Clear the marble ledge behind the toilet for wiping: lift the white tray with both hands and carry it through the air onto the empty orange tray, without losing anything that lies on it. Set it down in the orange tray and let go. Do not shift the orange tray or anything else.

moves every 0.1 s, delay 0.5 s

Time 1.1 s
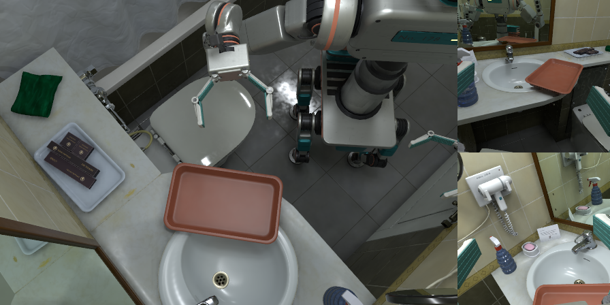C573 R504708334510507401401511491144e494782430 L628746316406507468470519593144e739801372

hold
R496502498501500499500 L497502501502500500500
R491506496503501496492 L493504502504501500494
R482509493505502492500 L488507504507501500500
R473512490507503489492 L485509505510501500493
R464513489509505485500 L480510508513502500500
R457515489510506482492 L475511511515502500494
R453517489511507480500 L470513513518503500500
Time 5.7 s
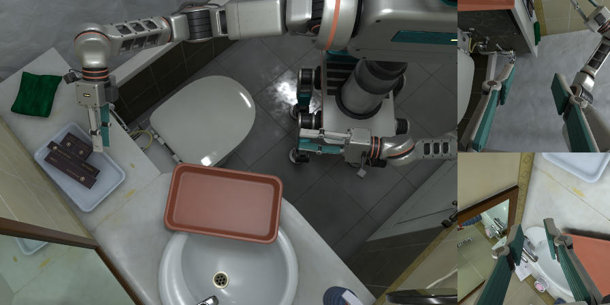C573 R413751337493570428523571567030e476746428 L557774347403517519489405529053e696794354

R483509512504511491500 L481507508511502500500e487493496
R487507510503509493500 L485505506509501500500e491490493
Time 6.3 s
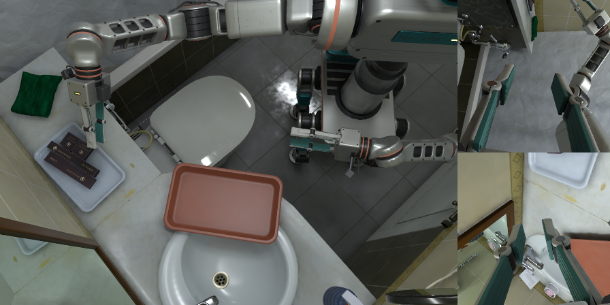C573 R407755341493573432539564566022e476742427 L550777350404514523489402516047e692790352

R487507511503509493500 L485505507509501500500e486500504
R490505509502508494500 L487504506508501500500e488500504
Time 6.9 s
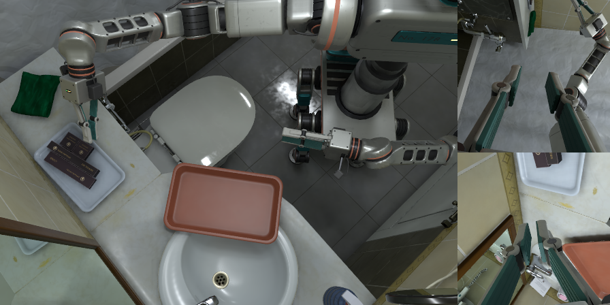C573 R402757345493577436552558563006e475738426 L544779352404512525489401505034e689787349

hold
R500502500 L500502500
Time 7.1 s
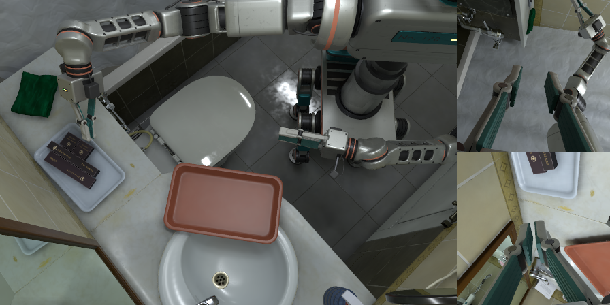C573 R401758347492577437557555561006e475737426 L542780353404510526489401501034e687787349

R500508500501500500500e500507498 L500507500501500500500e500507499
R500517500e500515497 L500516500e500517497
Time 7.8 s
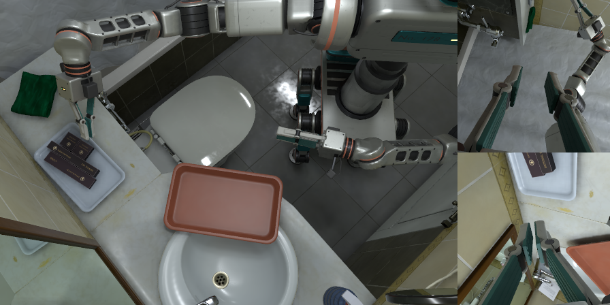C573 R400759347492578438558554561006e475739425 L542781353404510527490401499034e687788349

R500529500e500532494 L500529500e500536490
R500528500e500532494 L500528500e500536489
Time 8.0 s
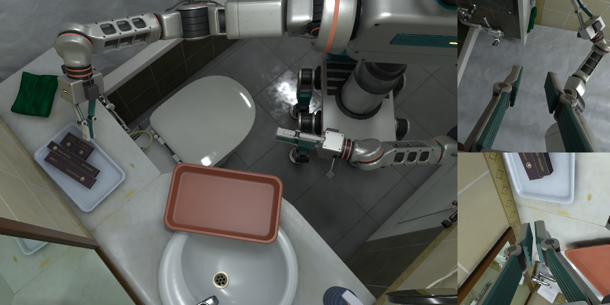C573 R400764347492579439558554561006e475743425 L542785353404510527489401499034e687794349

R500527500e500532494 L500527500e499537489
R500527500e501533494 L500527500e499538489
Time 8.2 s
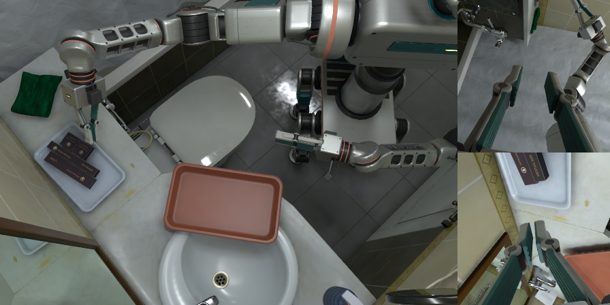C573 R400770347492579439558553562006e475749424 L542791353404510527489401498034e687800348

R500526500499500500500e501532494 L500526500499500500500e498538489
R500520501e501530495 L500521500e497537488
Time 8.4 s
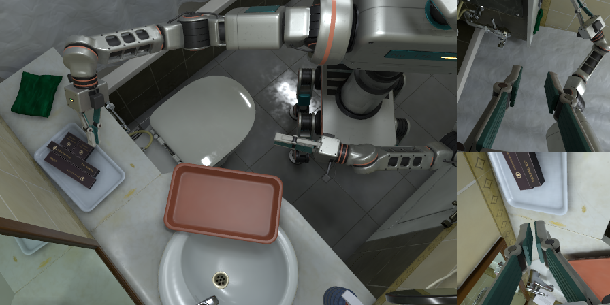C573 R400775347492579440558553562006e475754423 L542796353404510527489401498034e687805346

R500512501498500500500e500523496 L500513500498500500500e496530489
R500504501498500500500e500513498 L500505499498500500500
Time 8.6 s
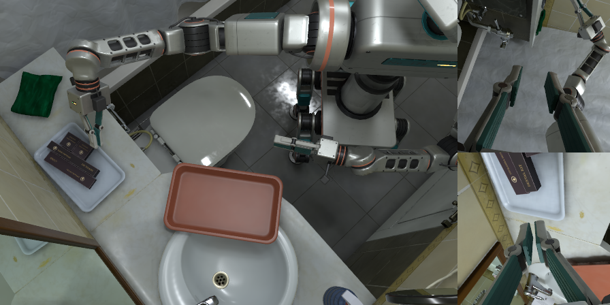C573 R400779347492579440558553562006e475759422 L542801353404510527489401497034e687811345

hold
hold
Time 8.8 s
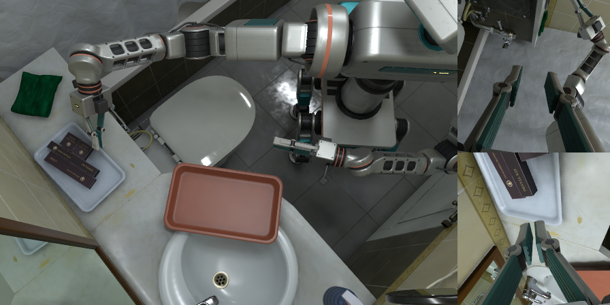C573 R400783347492579440558553562006e475765421 L542805353404510527489401497034e687817343

hold
hold
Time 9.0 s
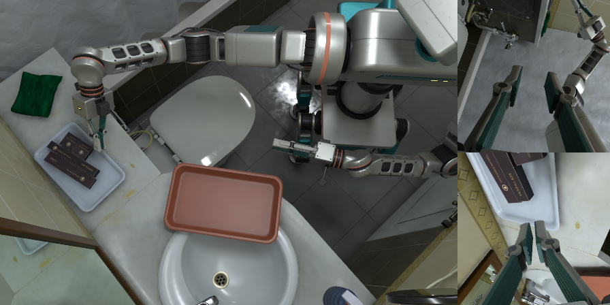C573 R400787347492579439558553562006e475769421 L542808353404510527489401498034e686822341

hold
hold
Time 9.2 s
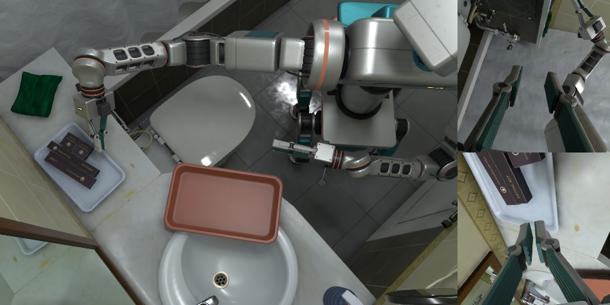C573 R400787347492578438558554561006e475770420 L542809353404510527489401499034e686824340

R495505497
R490511494
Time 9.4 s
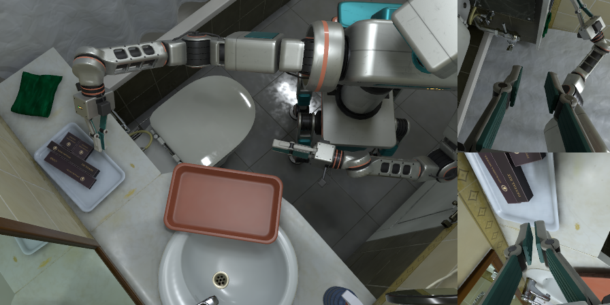C573 R400787347492578438558554561006e475770420 L542808353404510527489401500034e686824340

R484522490
R481531488
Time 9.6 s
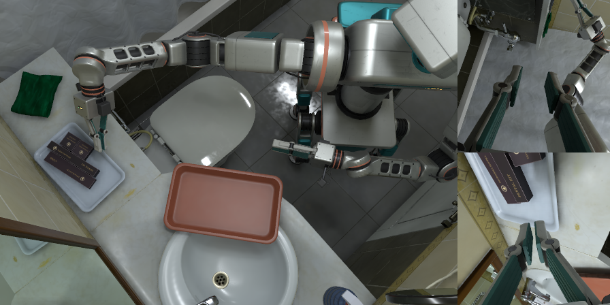C573 R400787347492578438558554561006e475770420 L542809353404510527489401500034e686824340

R483537490500501500500
R488537494
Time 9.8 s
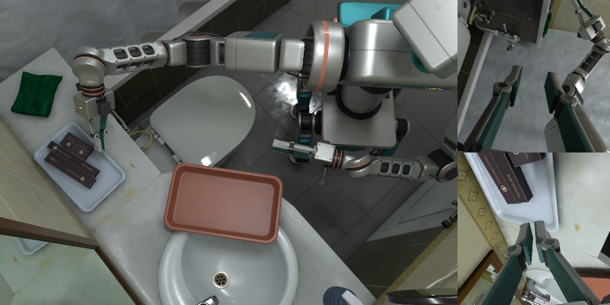C573 R400787347492578438558554561006e475770420 L542809353404510527489401500034e686824340

R494532498
R499527501
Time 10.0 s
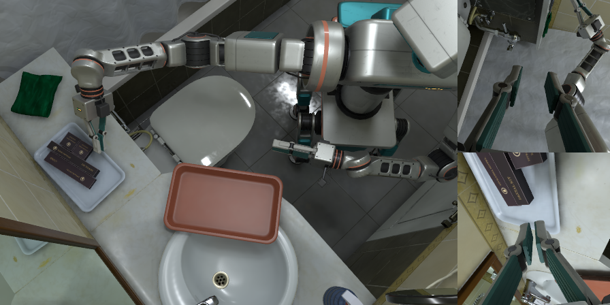C573 R398790346493578438558554561006e475769418 L542809353404510527489401500034e686824340

R503518503
R506510505500499501500
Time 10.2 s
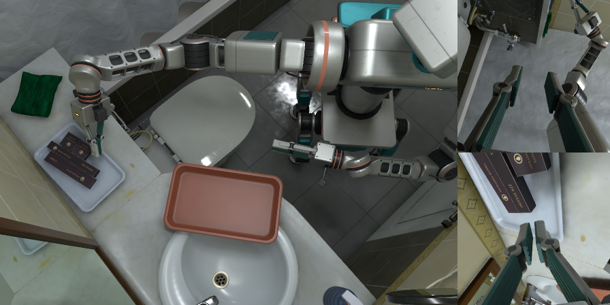C573 R395795344493578438558554561006e474768416 L542809353404510527489401500034e686824340

R508504506
R509502507500498500500
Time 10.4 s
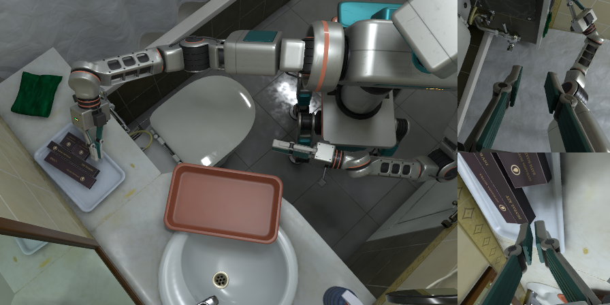C573 R394801343492578438558554561006e474769416 L542809353404510527489401500034e686824340

R511501508500498500500
R514501509500497500500
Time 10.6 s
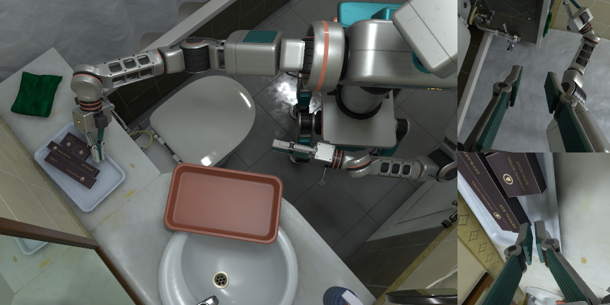C573 R394804343492578438558554561006e475771416 L542809353404510527489401500034e686824340

R520501511500496500500
R527501514500494499500
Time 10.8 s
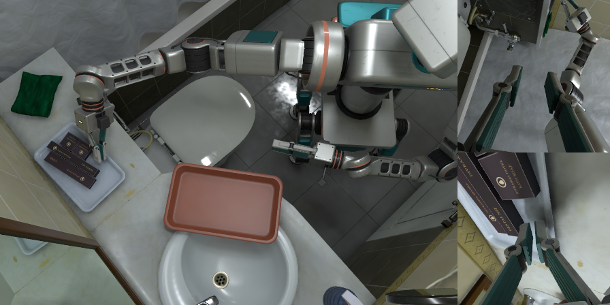C573 R395805344492578438558554561006e475773418 L542809353404510527489401500034e686824340

R535501519500492499500
R542500524500491500500
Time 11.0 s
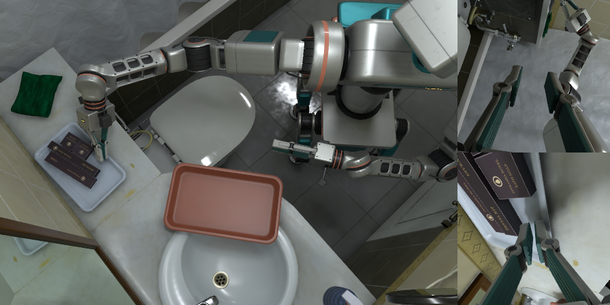C573 R397805345493578438557554561006e476774420 L542809353404510527489401500034e686824340

R546500526500492500500
R545500526500493500500
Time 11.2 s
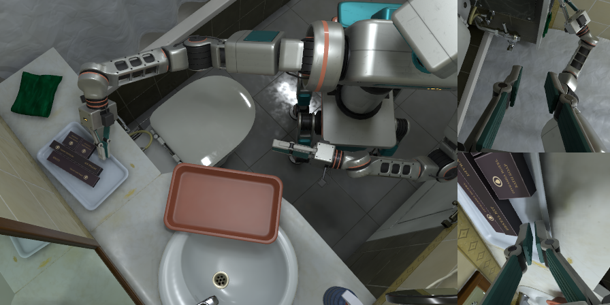C573 R399805347494578438556555562006e477777422 L542809353404510527489401500034e686824340

R539500522500494499500
R532500518500495499500
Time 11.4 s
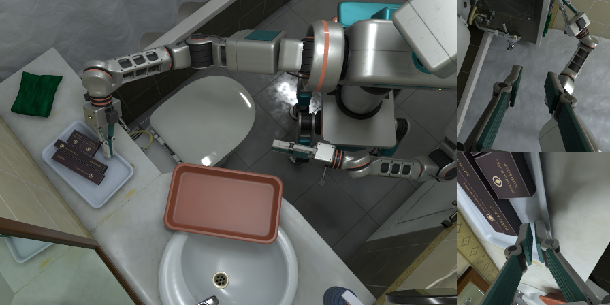C573 R404805349496578437554555564006e479780426 L542809353404510527489401500034e686824340

R523499512500496499500
R516497508
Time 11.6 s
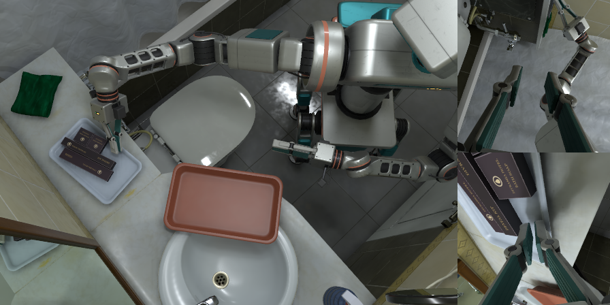C573 R411805353498578437551555567006e481784432 L542809353404510527489401500034e686824340

R509492504
R505487503499499500500
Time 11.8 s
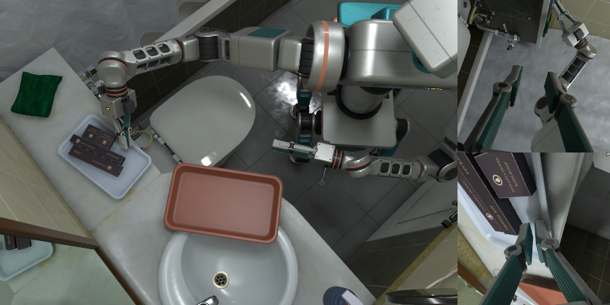C573 R418805357500578437548555568006e485787438 L542809353404510527489401500034e686824340

R504484505495499503500
R506484509491499506500e513519508
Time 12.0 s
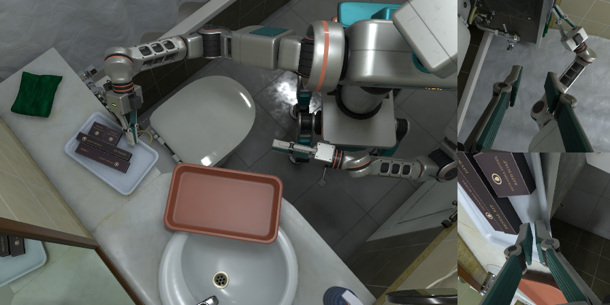C573 R422805359502578437547555569006e487788441 L542809353404510527489401500034e686824340

R509490515487500509500
R511496519484500510516
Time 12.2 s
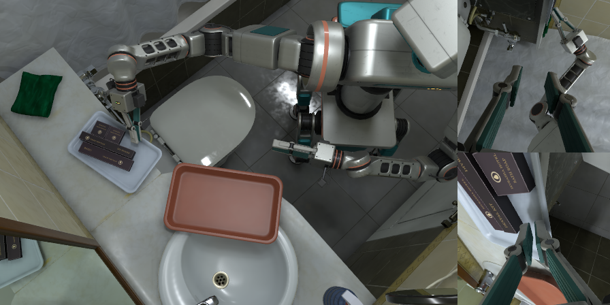C573 R424804360502578437547555570006e487789442 L542809353404510527489401500034e686824340

R511502520485500509500
R509505518488500507500
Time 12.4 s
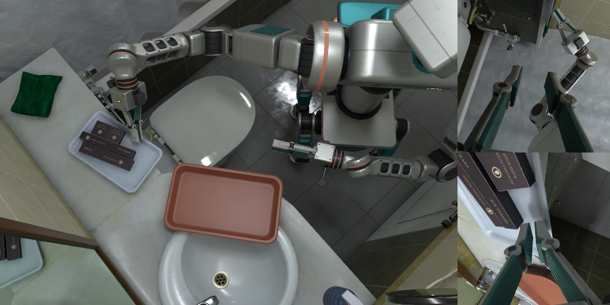C573 R424802361502577436546556569006e487788443 L542809353404510527489401500034e686824340

R506505512
hold
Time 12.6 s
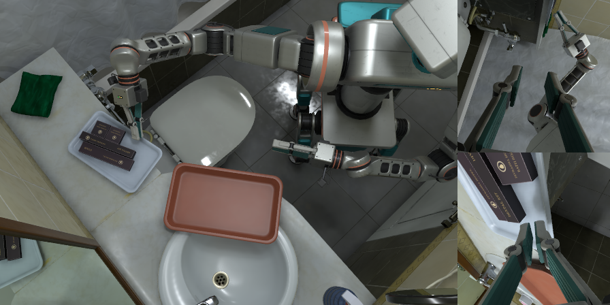C573 R425800363499573432543562565006e490792444 L542809353404510527489401499034e686824340

hold
hold
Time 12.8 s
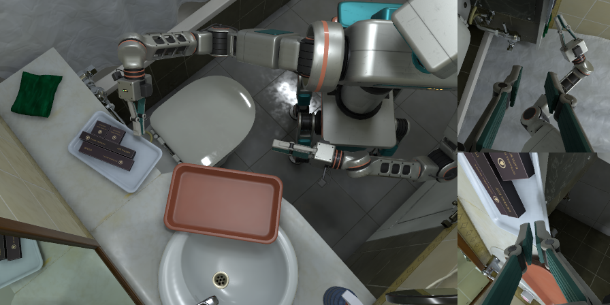C573 R427800366495567426540570560015e495799447 L542809353404510527489401500034e686824340

hold
hold
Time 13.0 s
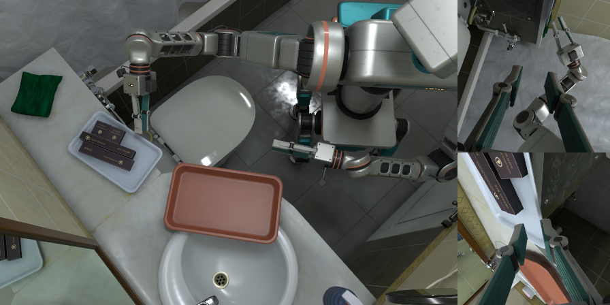C573 R428801368493562422537574556022e499803448 L542809353404510527489401500034e686824340

hold
R495502500
